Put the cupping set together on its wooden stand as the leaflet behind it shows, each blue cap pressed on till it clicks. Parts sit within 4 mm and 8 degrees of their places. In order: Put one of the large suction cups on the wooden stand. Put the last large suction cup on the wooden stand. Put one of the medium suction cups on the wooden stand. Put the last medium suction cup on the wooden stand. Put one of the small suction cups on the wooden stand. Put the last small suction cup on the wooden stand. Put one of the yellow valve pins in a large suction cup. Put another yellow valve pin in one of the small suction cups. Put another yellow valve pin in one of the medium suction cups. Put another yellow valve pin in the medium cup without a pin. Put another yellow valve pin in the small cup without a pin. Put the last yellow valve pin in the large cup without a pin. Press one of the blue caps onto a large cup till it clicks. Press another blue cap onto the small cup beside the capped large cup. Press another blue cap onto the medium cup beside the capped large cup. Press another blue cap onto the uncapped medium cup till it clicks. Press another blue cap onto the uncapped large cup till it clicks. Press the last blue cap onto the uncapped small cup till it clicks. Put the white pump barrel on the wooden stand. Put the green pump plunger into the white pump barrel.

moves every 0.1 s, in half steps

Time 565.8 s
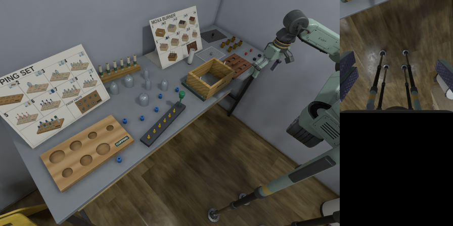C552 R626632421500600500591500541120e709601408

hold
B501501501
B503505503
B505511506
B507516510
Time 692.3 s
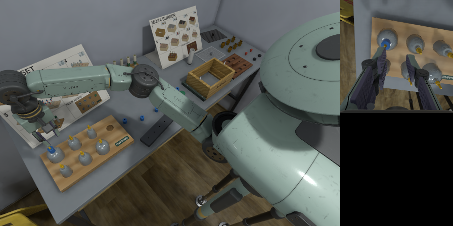C552 R407654335499600500562500579033e487613372

R580498569500506498500e571482588
R584516571500506498500
R584524571500506498500
R582526567500506498500
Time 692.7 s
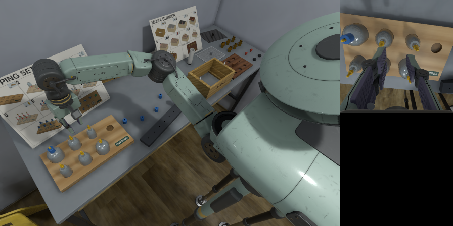C552 R424656350499600500565500576033e503611391

R582526569500508498500
R582526569498508498500
R582528569498508498500
R582532569500506498500
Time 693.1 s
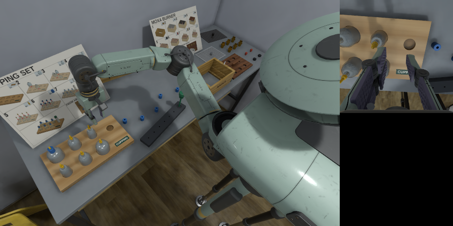C552 R441661365499600500569501572033e522613405

R580538567500506498500
R576550564500506498500
R569562558500506498500
R551570543500504498500
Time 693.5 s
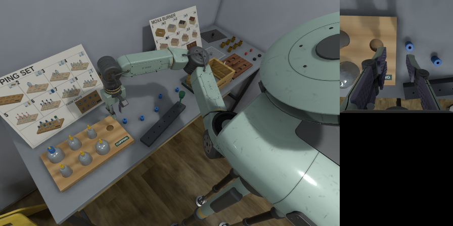C552 R456669377499600500572500570033e541619413

R536574530500504498500
R519560515
R508540506
R500518500
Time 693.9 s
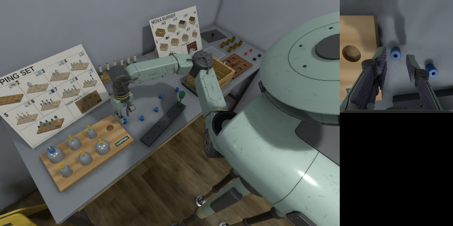C552 R462684382500600500573500568033e546625416

hold
hold
hold
R500516500
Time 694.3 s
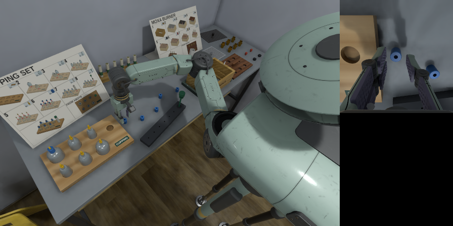C552 R462685382500600500573500568033e546625416

R500532498
R502538498
R500528498
R500514500
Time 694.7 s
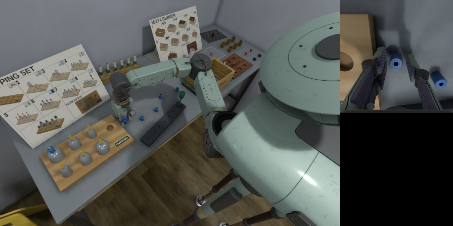C552 R462691382500600500573500568033e546628417

R500504500
hold
hold
R500500500500500500484
hold
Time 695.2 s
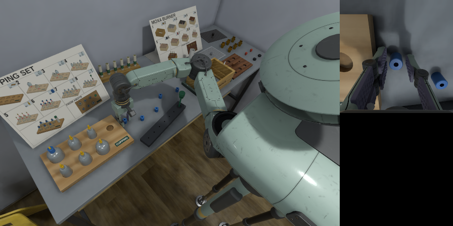C552 R462692382500600500573500568029e546629417

hold
hold
hold
hold
R500490500500500500497
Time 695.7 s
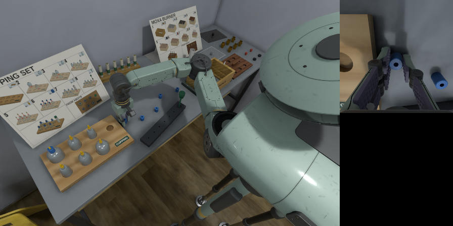C552 R462692382500600500573500568019e546629417

R498472498
R489452485
R476438463
R461436444500498500500
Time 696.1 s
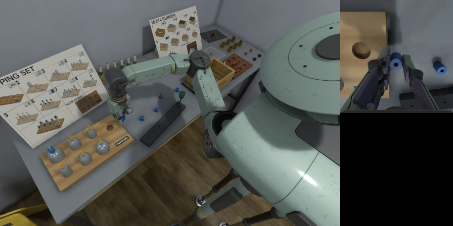C552 R459681377500600500573500568019e542624415

R450444433
R446454425
R443456421500498500500
R441460423
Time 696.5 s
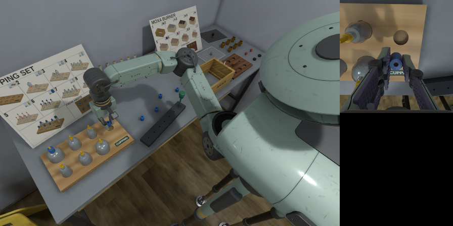C552 R447670361500600500572500569019e526618408

R440462425
R437466424
R437466422500498502500
R441470419
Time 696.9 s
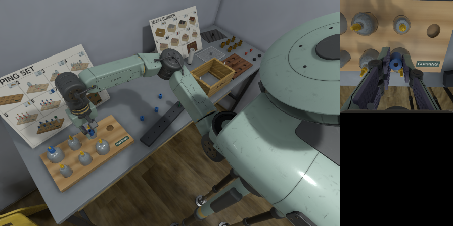C552 R434663344500600500572500570019e509613397

R443472415
R447480413500498500500
R447486411
R453494417
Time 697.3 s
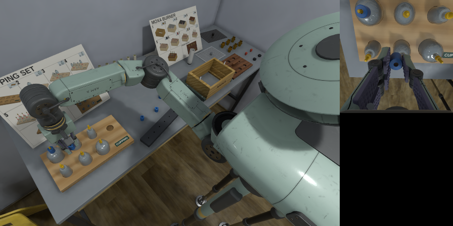C552 R422659325501600500571499571019e494611381

R457502422
R466510440
R478516459
R489518481
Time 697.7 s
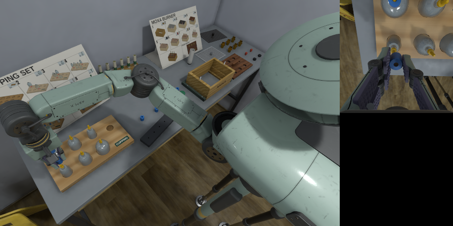C552 R416661314501600501571499571019e486613370

R496514492
R498508500
R500504500
R500502500498500502500
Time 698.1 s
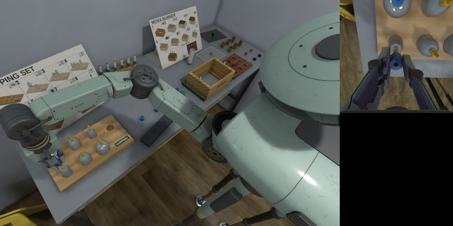C552 R416663313500600500571499571019e485614369

hold
R500500502
hold
hold
R500512500500498500490
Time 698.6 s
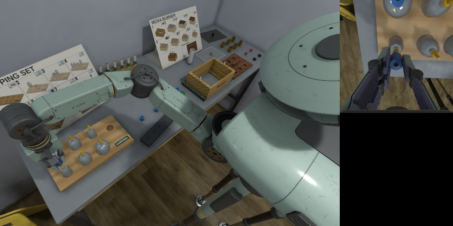C552 R416663314500600500571500571019e486614370

R500526500
R500536500
R500538500
R500532500
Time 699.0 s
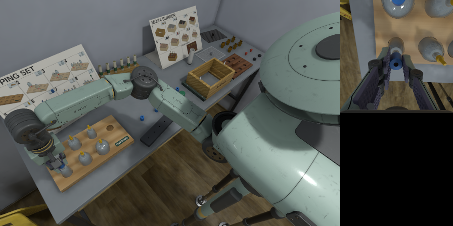C552 R416670314500600500570500571019e485617371

R500524500
hold
R500504500
hold
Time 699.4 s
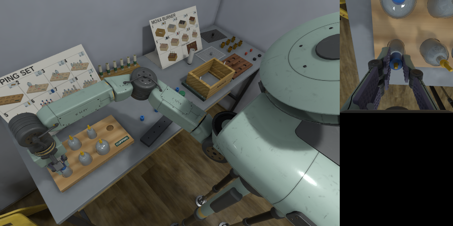C552 R416673314500600500570500571019e485618372

hold
R500510500
R500518500
R500524502
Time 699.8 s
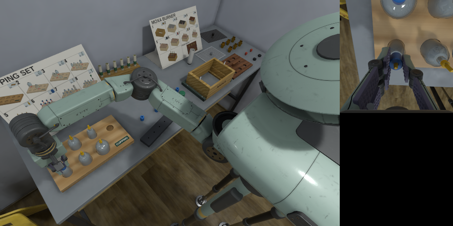C552 R416673314499600500570501571019e485619372

R500528502
R500530502
hold
hold
R500514502
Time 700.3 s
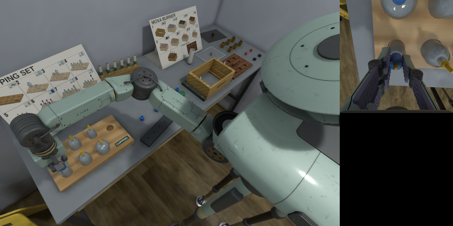C552 R416673314499600499570501571019e485619372

R500504502502502496510
R502502500502502498509
R502500500
hold
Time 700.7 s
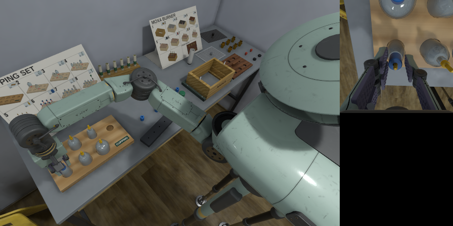C552 R416673314500600500571500571028e485619372

R500496500
R498480500
R500456502
R504430506
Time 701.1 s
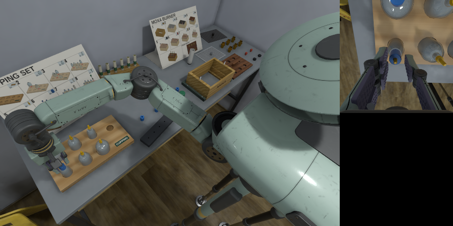C552 R416667314500600500571500571028e485617371

R511418517500498500505
R525432543
R540458568
R551486587e560484573
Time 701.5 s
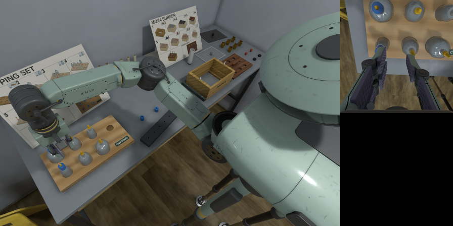C552 R422654325499600500570500571033e492610377

R557508591
R561520591
R565526590
R567528588
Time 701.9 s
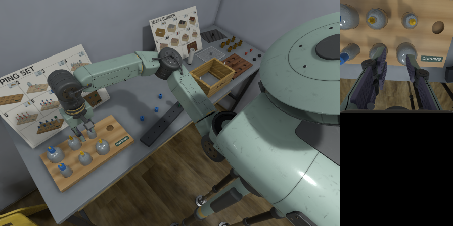C552 R436658344499600500570501571033e507610394

R571528586
R573528584
R575528582
R579528580
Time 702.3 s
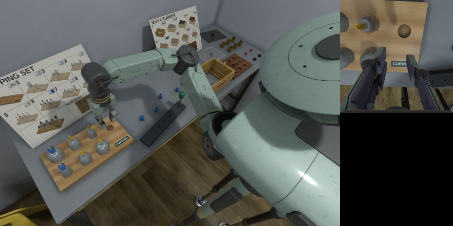C552 R451664362499600500570501571033e526614407

R581526577
R580526573
R582528571
R584532569
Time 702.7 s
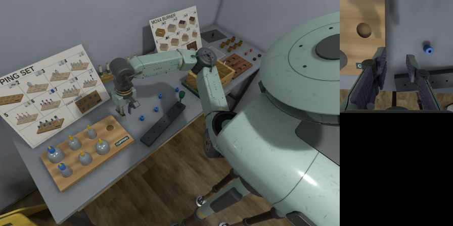C552 R469670377499600500570501571033e548619415

R584538565
R569548550
R552558537
R529552522
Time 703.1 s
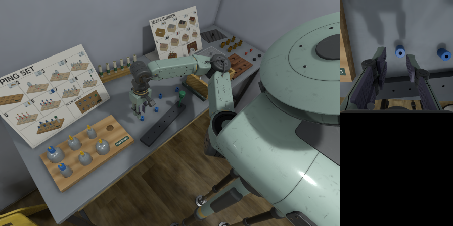C552 R483681387499600500570501571033e567627417

R513540509
R504520502
hold
R500500500
hold
R500502500
